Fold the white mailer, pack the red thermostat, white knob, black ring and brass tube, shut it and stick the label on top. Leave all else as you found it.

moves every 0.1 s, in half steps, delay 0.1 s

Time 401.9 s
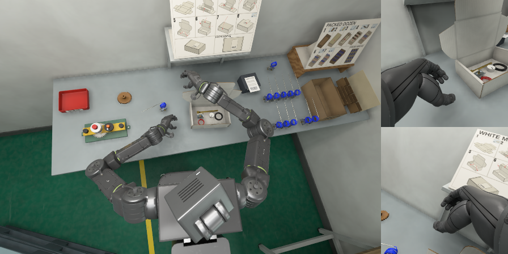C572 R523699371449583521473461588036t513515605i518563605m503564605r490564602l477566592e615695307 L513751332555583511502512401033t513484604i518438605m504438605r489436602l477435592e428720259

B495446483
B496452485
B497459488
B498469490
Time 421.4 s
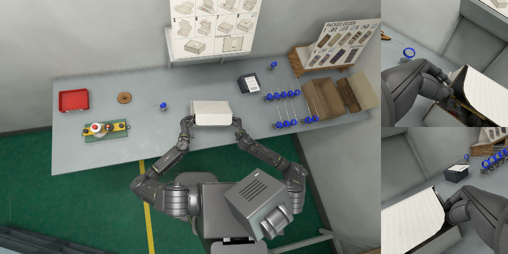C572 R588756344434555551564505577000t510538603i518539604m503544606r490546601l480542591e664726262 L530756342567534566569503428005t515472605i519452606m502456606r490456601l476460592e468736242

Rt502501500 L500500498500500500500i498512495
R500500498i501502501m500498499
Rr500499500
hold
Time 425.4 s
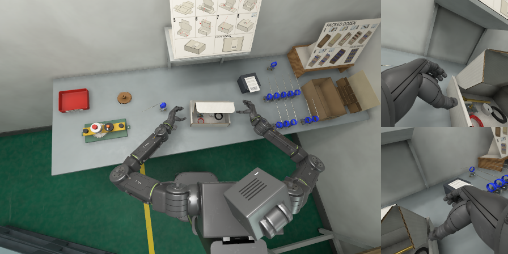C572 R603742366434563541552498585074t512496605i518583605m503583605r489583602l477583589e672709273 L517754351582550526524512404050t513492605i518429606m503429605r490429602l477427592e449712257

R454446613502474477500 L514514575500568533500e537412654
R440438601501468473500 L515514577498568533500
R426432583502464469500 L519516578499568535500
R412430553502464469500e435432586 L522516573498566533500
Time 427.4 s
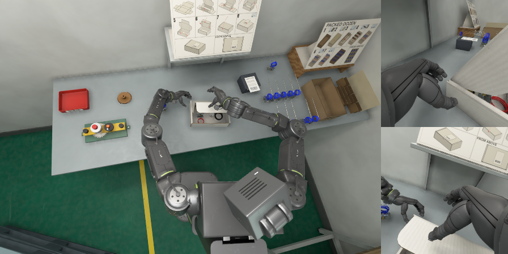C572 R549715357456589511496486599074t512496605i518583605m503583605r489583602l476583589e642688306 L523761372562574473453507412050t513492605i518429606m503429605r490429602l477427592e479699297

hold
hold
L501496494
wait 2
L501498496
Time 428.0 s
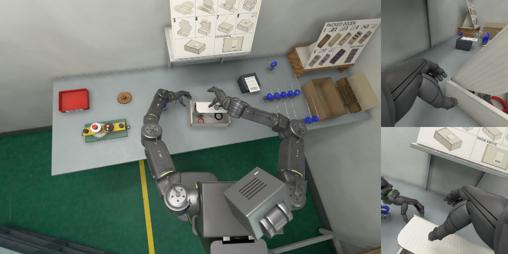C572 R549715357456589511496486599074t512496605i518583605m503583605r489583602l476583589e642688306 L523760372562574473453507412050t513492605i518429606m503429605r490429602l477427592e478699297

hold
hold
R501508496 L519522494
R501520496 L537544491
R502528498 L546554485
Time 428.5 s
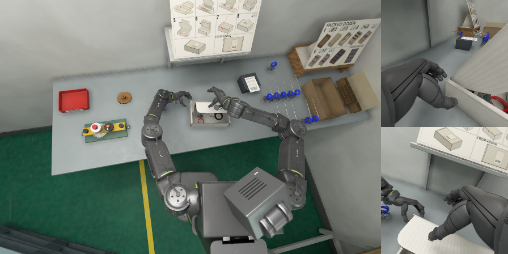C572 R549716357456589511496486599074t512496605i518583605m503583605r489583602l476583589e642689306 L525764372562574473453507412050t513492605i518429606m503429605r490429602l477427592e481701298

R502530500 L543550480
R502530498 L530532478
R501532494e501514496 L517516474
R501540484e503518493
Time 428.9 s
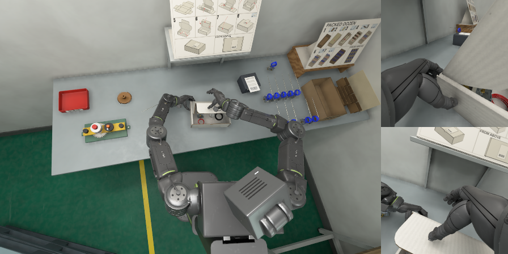C572 R549721357456589510496486599074t512496605i518583605m503583605r489583602l476583589e642691305 L530770370562574473453507412051t513492605i518428605m503429605r490429602l477427592e483705297

R501552475e504524491 Li500502500
R503558475
R503560481
R502556491t500501500 Li500503500
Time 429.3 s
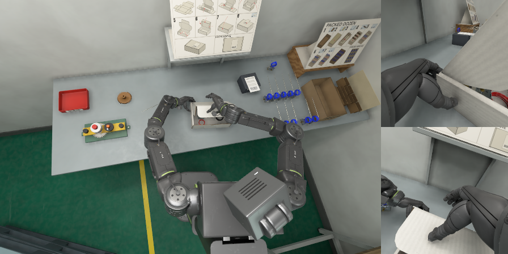C572 R550730354456589510496486599075t513495605i518583605m503583605r489583602l476583589e643696304 L530770368562574473453507412051t513492605i517428605m503429605r490429602l477427592e481705296

R500552500
R499550506 Li501504500
R500548510t499504500
R500550510t499506501
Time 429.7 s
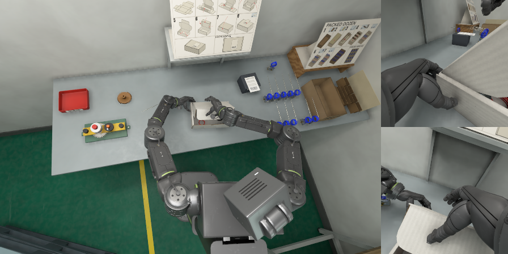C572 R549738354456589510495487599079t513491603i518583605m503583605r489583602l476583589e642701302 L530770368562574473453507412051t513492605i518428605m503429605r490429602l477427592e481705296

R501552506t499508501 Li500505500
R501556496t498509502e494526491
R501558485504500501500t498510502
R502556477511500502500t498510502
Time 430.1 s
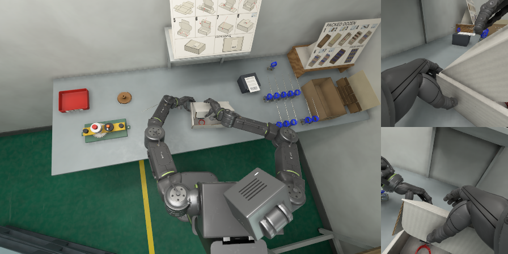C572 R549747354456589510495486599077t514493604i518583605m503583605r489583602l476583589e642705301 L530770368562574473453507412051t513492605i517428605m503429605r490429602l477427592e481705296

R503552471518500501500 Li501506500
R503548475515500501500t498509501
R501544482506500501500
R500538488 L501500496i501507500
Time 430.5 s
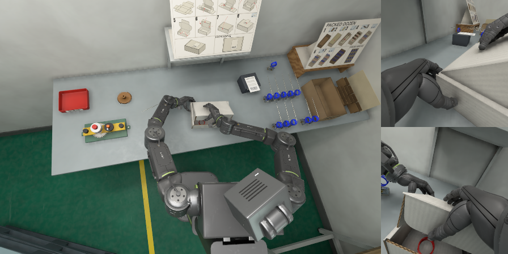C572 R550754350455588517495479598074t513497604i518583605m504585605r490586601l476583589e643711296 L530770368562574474453507412051t513492605i517427605m503429605r490429602l477427592e481705296

R500532488496500499500m500498500r499496501 Li501508500
R497524484484502489500m499496500r499494502
R494514481472504479500m499494501r498492502e473472528
R493510483468502480500m498492501r498490503 Li501509499
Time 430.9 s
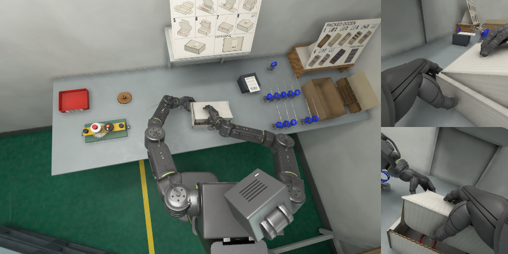C572 R550756348460590515495482598077t511496604i518584605m505589604r491590600l477584588e641712297 L530770368562574473453507412051t513492605i517428605m503429605r490429602l477427592e481705296

R495506483471500487500t501506502i500499500m498490502r497488503l500498501
R500492478478500500500t502507502m498487502r497486503l500499500 Li501508499
R502480467480500510500i500498500m498485502r497483503
R503484453481500508500i500497501m499493502r499487502l500498501 Lt500499500i501506500
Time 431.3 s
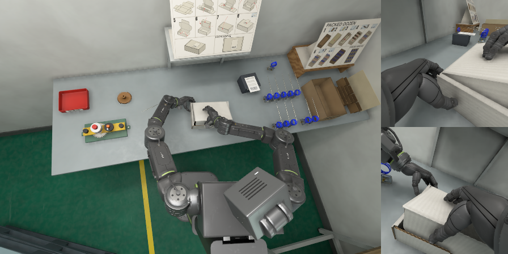C572 R549755345463593506495492600079t511494604i518583605m504589605r489590601l477582589e640709299 L530771368562574473453507412049t513493605i518434604m503429605r490429602l477427592e481705296

R503498442483500497500t502515502i500494501 Li500503501
R500522449488500488500t502519501i500491501m500497500r501493501 Li499496501
R499538462490500481500i500493501 Li499494501
R497544476494500481500m499493501e473506507 Li499494500
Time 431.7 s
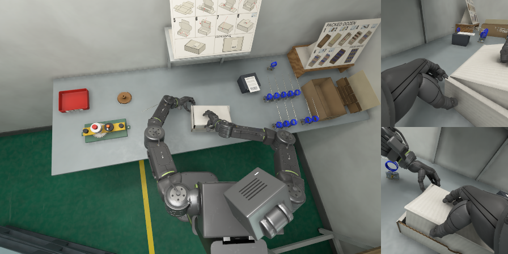C572 R550756337466594501495497600065t512504606i518575606m504589604r490589600l477581589e640709298 L530770368562574473453507412049t513492605i518433606m503429605r490429602l477427592e481705296

R498538488495500485500t501508500i500499500r499490502l500499501
R499528494t501503500i500502499m499493501r499490502
Rt500495500i500505499r499498501l500503499
R501508496497500496500t500484498i500509499m500497500
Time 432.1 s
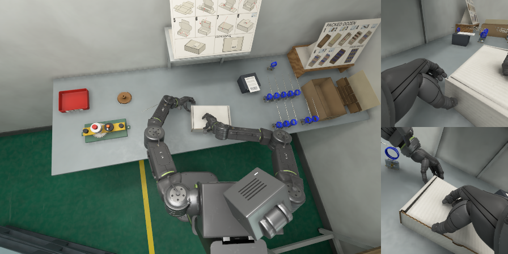C572 R550760336473596500495499600058t513510606i518576606m504585605r490582602l477580590e638710299 L530770368562574473453507412050t513492605i517430605m503429605r490429602l477427592e481705296

Rt499482498m500496500r499502501
Rt500489499
Rt500498500m499496501
Rm499497501
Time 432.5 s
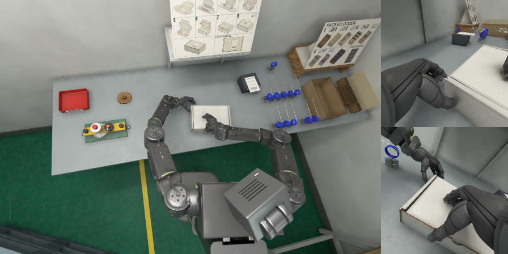C572 R550760336474597500495498600075t513495605i518583605m504583605r490583602l477582589e637710300 L530770368562574473453507412050t513492605i517430605m503429605r490429602l477427592e481705296

Rr498500500
L502500502
hold
Rr498501500
L502500500
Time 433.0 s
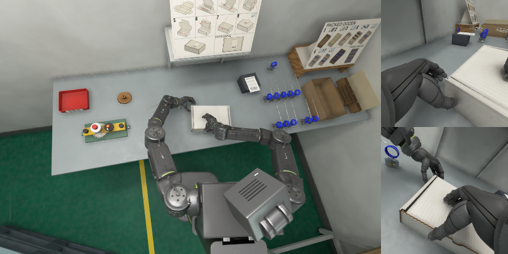C572 R550760336474597500495498600074t513496605i518583605m503582605r490583602l477582589e637710300 L530771368562574473453507412050t513492605i517430605m503429605r490429602l477427592e482705296

Rm499499501
Rr498501500
hold
R502498498r498501500 L496492503
R501480494 L486482511
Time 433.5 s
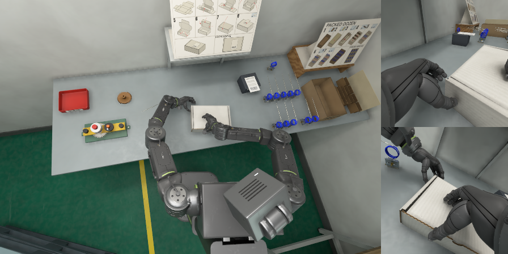C572 R550760336474597500495498600074t513496605i518583605m503582605r489583602l477582589e637710300 L530771368562574473453507412050t513492605i517430605m503429605r490429602l477427592e482705296

R501452494 L470458514
R501422494m500500499r501500500e506460519 L451426507
R503420493m501501499e506450523 L449420500
R501446494r501499500e503462518 L462442495
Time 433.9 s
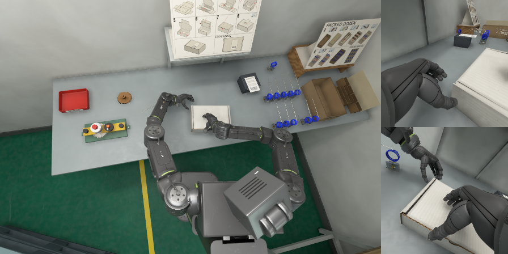C572 R550752335474596499495500600074t513496605i518583605m503581605r488584602l477582589e638705302 L525763371561574473453507412050t513492605i517430605m503429605r490429602l477427592e476699296

R501474496
Rm500501500 L497490496
hold
R502498500
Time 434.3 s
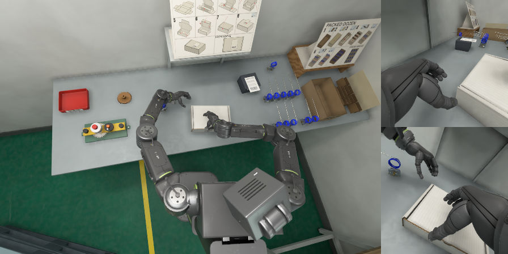C572 R550748335474597499495500600074t513496605i518583605m503582605r489583602l477582589e638702303 L521758370562574473453507412050t513492605i517429605m503429605r490429602l477427592e474697296

R506498501t500502500i500498500m500497500r500497500l500497501 L499492494
R539498515510498498500t500508500i500492500m500491500r500491500l500492503 L486464480502498500500
R580500534518498497500t500511500i500488500m500488500r500488500l500488502 L468438461506496497500
R611500548526496495500t500510500i500489500m500488500r500488500l499488501e593480466 L446436433509492496500
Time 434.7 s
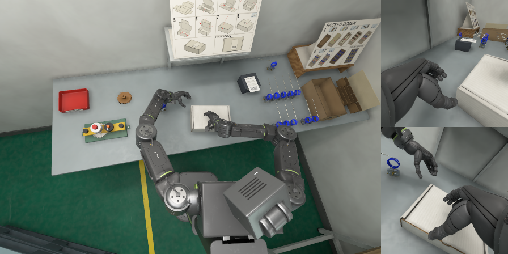C572 R553748337474597501494498600064t513501605i518577606m503577605r489577602l478575592e643702301 L520756369562574474454508412050t513492605i517429605m503429605r490429602l477427592e468694293

R624500552528494495500t500510500i500489500m500488500r500488500e598474459 L428450410513490493500
R627500555529494494500t500510500i500496500m500495500r500495500l500497500 L415464396513488495500
R627500555529494492500i500495500m500495500r500495500l500499500 L408470391515488495500
R627500555529494492500t500503500i500496500 L406474390516486499500
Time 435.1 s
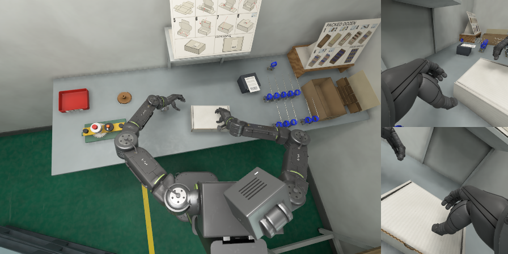C572 R573748346477596515491482598040t513513605i518566606m503565605r489565602l477565592e659698294 L508748356565574483459515410050t513492605i517429605m503429605r490429602l477427592e448689276

R629500555529494492500t500502500i500498500m500499500 L406474390517486505500
R629502555529494492500t501512498i500493499m500496500e568480442 L408476389516486511500
R631502556529496494500t500501500i500499500m500499500e559480446 L408474389517486517500
R629502557529496494500 L410474389521486523500
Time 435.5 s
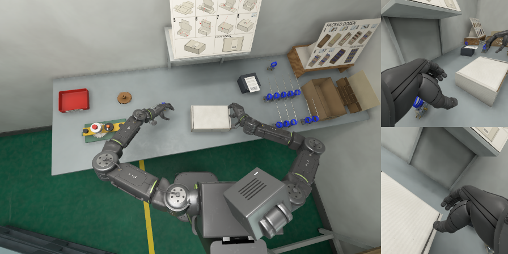C572 R593748356480593530486467593028t513520604i518561605m504562605r489563602l477565592e671695284 L492744339563577496467523409050t513492605i517429605m503429605r490429602l477427592e437683253

R629500557529496492500 L410474389521486526500
R629500555529494492500m500501500 L410474389522486530500
R629502555529494492500 L410474389523486536500
R627502555529494494500 L410474389524486542500
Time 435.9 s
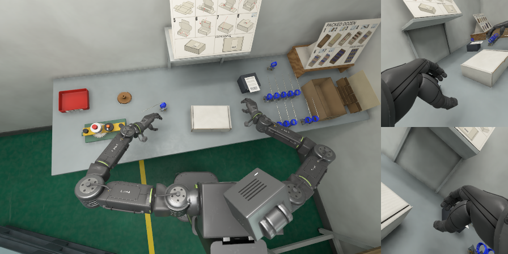C572 R615748366482588544482453586033t513516605i518562606m504562605r489563602l477565592e677694275 L477740322551585512471530409050t513492605i517429605m503429605r490429602l477427592e433673230

R622502552528496495500 L412474389525486548500
R588504536519498494500 L412476389526486550500
R550504517 L417478394525488548500
R519500504 L440486422519492535500
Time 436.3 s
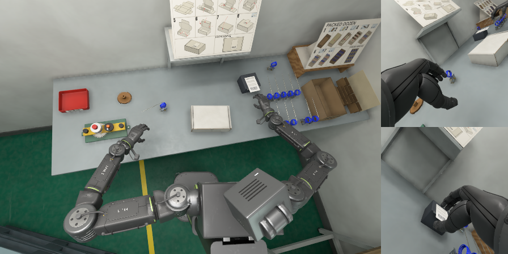C572 R632748374484582556478442579034t513516605i518562606m504563605r489563602l477565592e679699270 L461736305525592529470536412050t513492605i517429605m503429605r490429602l477427592e438665206

R504498501502500500500
hold
hold
hold
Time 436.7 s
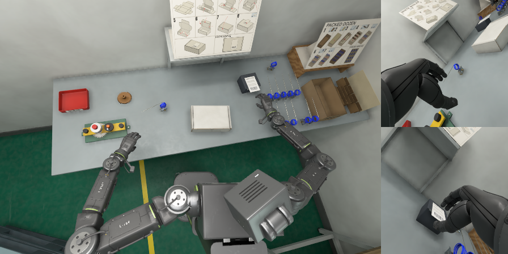C572 R634748375484581556478441578034t513516605i518562606m504563605r489563602l477565592e679699270 L455734298514593535468538413050t513492605i517429605m503429605r490429602l477427592e441665199

hold
hold
L501498496
R501498494 L499498494
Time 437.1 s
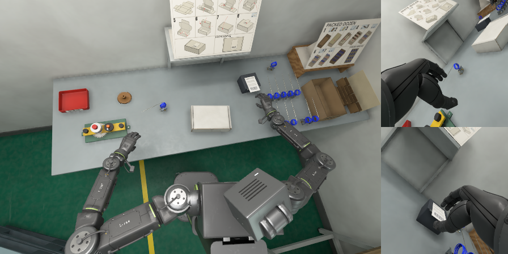C572 R634748375484581556478441578034t513516605i518562606m504563605r489563602l477565592e679699270 L455735298514593535467538413050t513492605i517429605m503429605r490429602l477427592e441665199

hold
L499498496
hold
hold
B503497501
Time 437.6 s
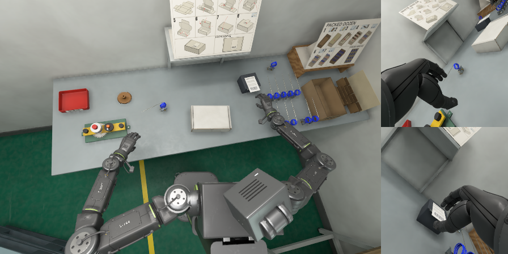C572 R634748374484581556478441578034t513516605i518562606m504563605r489563602l477565592e679699270 L455734297514593535467538413050t513492605i517429605m503429605r490429602l477427592e441665199

B512488503
B523478505
B529472506
B528473506
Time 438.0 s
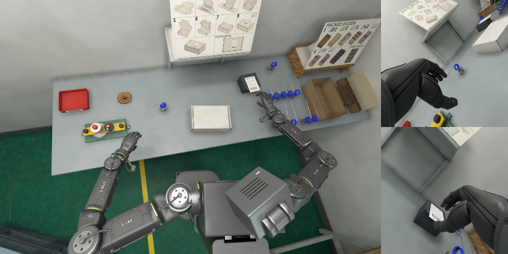C572 R637747380484581557477441577034t513516605i518562606m504563605r489563602l477565592e686699280 L459734302514592536469538413050t513492605i517429605m503429605r490429602l477427592e449665206

B521481504
B509492502
hold
hold
